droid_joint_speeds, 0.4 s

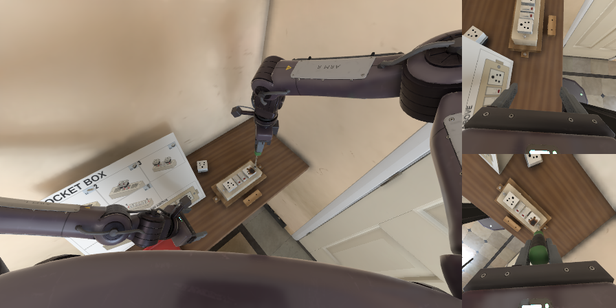R joints 99 10 -123 74 -62 16 66, 544 -66 206, -1 0 -100, 100 -1 -1, 29. L joints 59 66 -123 126 -2 -34 -119, 293 138 92, 32 -37 -87, -75 -66 0, 88. Torso joints 927. Base. Head 4 57. Camera 125 6 775, 55 4 -84, 7 -100 0

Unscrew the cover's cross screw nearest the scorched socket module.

[0.08, -0.03, -0.14, 0.06, 0.13, 0.07, -2.04, 1.00, 0.00, 0.00, 0.00, 0.00, 0.00, 0.00, 0.00, 0.20, 0.000, 0.000, 0.000, 0.000, 0.00, 0.00]
